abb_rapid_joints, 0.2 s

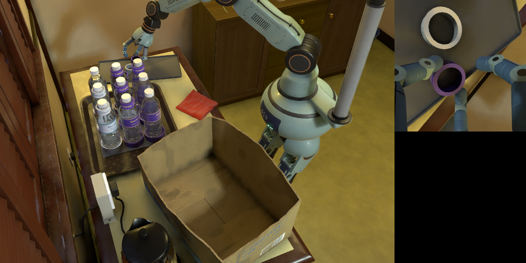R joints 48 47 73 37 36 -2, 541 -482 37, 51 -10 -86, 24 -94 25, 49, tips 0 -34 146, 27 15 146, -29 17 146. Torso joints 316. Base. Camera 847 907 1021, -28 -62 -73, -91 41 0
MoveAbsJ [47.6,47.5,73.1,37.4,35.8,-1.7], vmax, fine, tool0;
g_MoveTo 49.3;
Set_thumb [0.0,-33.5,146.2];
Set_index [26.7,15.4,145.8];
Set_middle [-28.6,17.5,146.4];
Set_torso [315.6];
Set_base [0.0,0.0,0.0];

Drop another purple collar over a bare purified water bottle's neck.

g_MoveTo 33.3;
Set_thumb [0.0,-30.3,145.6];
Set_index [25.3,14.7,145.4];
Set_middle [-26.5,14.4,145.7];
Set_base [0.1,0.1,0.0];
